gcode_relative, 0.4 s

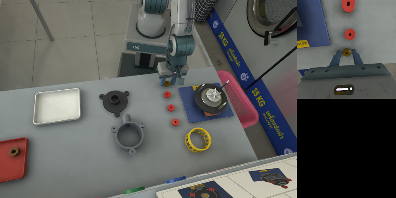R 425 89 839, -1 1 -100, 27 -96 -1, 38. Camera 844 -38 1463, -46 7 -88, -6 99 11

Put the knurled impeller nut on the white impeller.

G91 G1 X0.1 Y-0.1 Z-3.9
